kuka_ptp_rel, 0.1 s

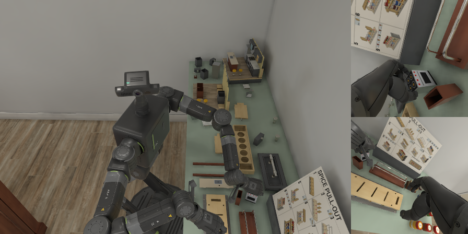R joints 90 78 -77 119 76 -69 33, 442 -328 1070, 0 0 -100, 99 17 0, 63, tips 15 8 125, 24 85 125, 6 86 125, -10 40 66, -21 39 59. L joints 83 0 -106 65 43 -82 65, 584 26 881, 2 49 -87, -100 4 0, 33, tips 15 -13 124, 15 -79 125, 6 -44 68, -10 -40 61, -21 -40 55. Torso joints 326. Base. Camera 516 -777 2124, -29 66 -69, 93 38 -3

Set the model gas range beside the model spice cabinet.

R: PTP_REL {A1 0.14, A2 -0.04, A3 0.09, A4 -0.02, A5 0.11, A6 -0.17, A7 -0.02}
R: GRIP(62.7)
L: PTP_REL {A1 0.64, A2 0.12, A3 -0.18, A4 0.40, A5 0.58, A6 -0.14, A7 0.02}
L: GRIP(18.1)
L: SET_middle({middle_x 0.0, middle_y 0.0, middle_z -0.9})
L: SET_ring({ring_x 0.0, ring_y -0.5, ring_z -1.4})
L: SET_little({little_x -0.2, little_y -1.2, little_z -1.3})
SET_torso({t1 -1.0})
